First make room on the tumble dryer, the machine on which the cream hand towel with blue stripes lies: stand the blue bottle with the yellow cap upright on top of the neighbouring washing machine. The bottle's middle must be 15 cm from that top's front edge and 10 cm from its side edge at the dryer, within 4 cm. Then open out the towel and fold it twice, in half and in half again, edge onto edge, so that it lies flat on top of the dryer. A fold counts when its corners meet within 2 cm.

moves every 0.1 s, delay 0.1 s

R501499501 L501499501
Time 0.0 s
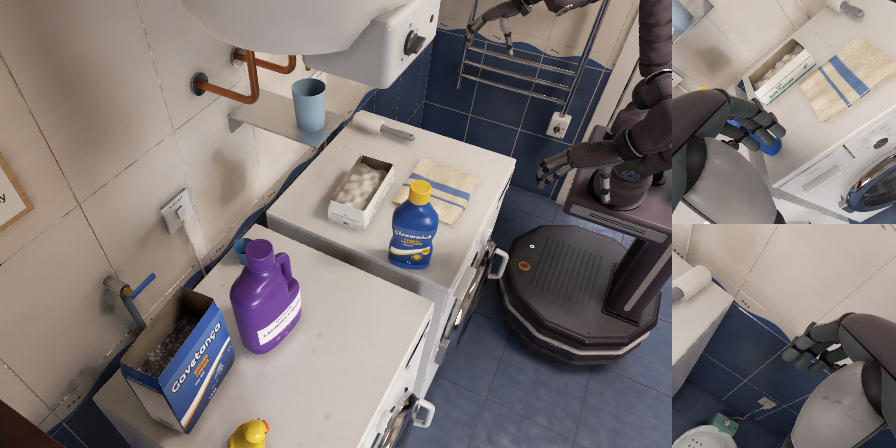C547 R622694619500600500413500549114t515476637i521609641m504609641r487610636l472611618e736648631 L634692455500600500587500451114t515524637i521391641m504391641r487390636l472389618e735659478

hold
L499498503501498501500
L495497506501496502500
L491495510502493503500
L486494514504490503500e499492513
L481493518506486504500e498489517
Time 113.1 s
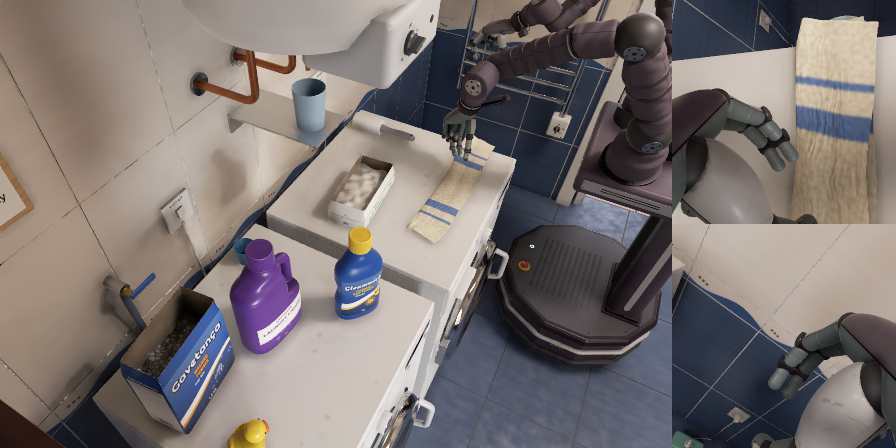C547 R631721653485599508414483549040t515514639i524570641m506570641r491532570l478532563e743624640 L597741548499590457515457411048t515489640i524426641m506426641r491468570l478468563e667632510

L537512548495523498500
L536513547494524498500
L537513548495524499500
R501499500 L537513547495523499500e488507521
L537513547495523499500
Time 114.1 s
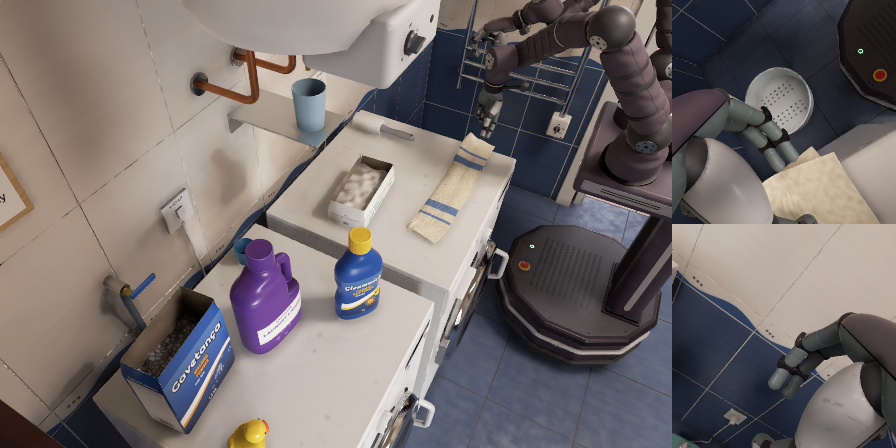C547 R631720654485598508414483549040t515514639i524570641m506570641r491532570l478532563e745624641 L623751585473584452460445427048t515489640i524426641m506426641r491468570l478468563e660635528

hold
L501499500
hold
hold
hold
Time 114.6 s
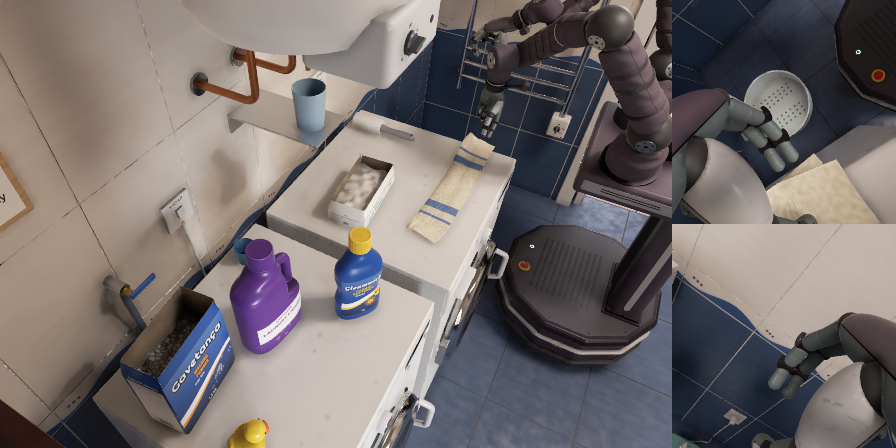C547 R631720654485598508414483549040t515514639i524570641m506570641r491532570l478532563e745624641 L624751586473584453459445427048t515489640i524426641m506426641r491468570l478468563e660635529

hold
L500500499
hold
hold
L500511500t500504500i500496500m500496500
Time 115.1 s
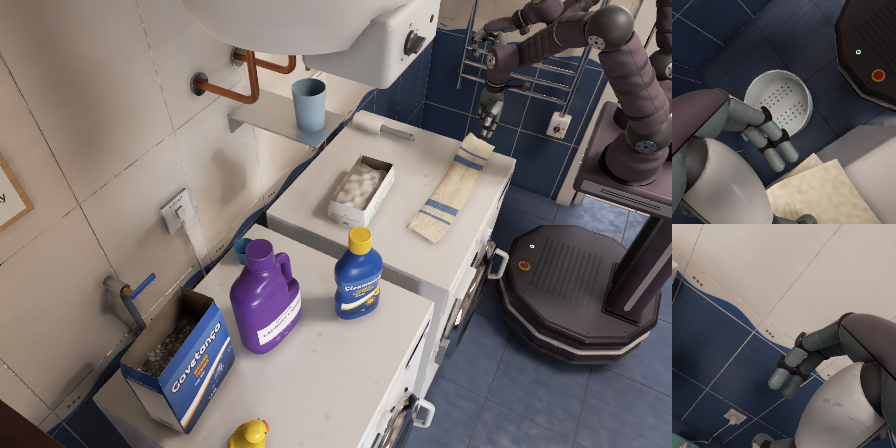C547 R631720654485598508414483549040t515514639i524570641m506570641r491532570l478532563e745624641 L624752586473584453459445427048t515489640i524426641m506426641r491468570l478468563e659635529

L500522500
L500528499500500499500
L500526499
L501516499
L501508499
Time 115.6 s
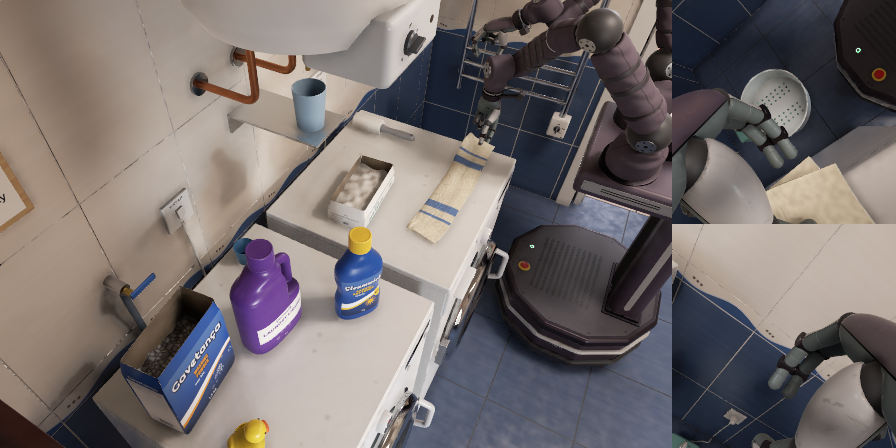C547 R631720654485598508414483549040t515514639i524570641m506570641r491532570l478532563e745624641 L624760586473584453458446427055t515493640i524422641m506422641r491468570l478468563e656638532

hold
hold
hold
L500499499t500494500i500506500m500505500
L500498498500500501500
